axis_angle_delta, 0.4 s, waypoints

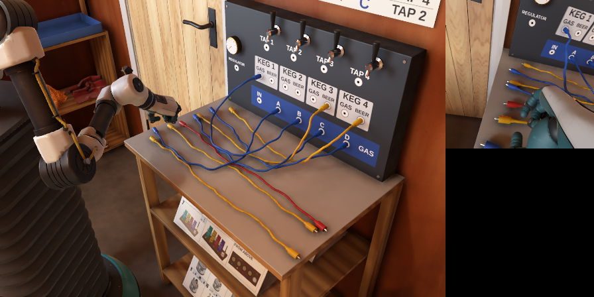R 370 -342 57, 28 21 -94, 62 -78 1, 14, tips 17 26 106, 17 67 107, 6 43 74, -10 40 66, -22 40 59. Base. Camera -680 -861 754, 78 24 -58, 27 -96 -4

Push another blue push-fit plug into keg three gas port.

position: -2.5 1.5 -1.0; rotation: -0.01 0.20 0.98 3.6; gripper: 1.4; thumb: 0.0 0.0 0.0; index: 0.0 0.1 0.0; middle: 0.0 0.0 0.0; ring: 0.0 0.0 0.0; little: 0.0 0.0 0.0
base: 0.0 0.0 0.0
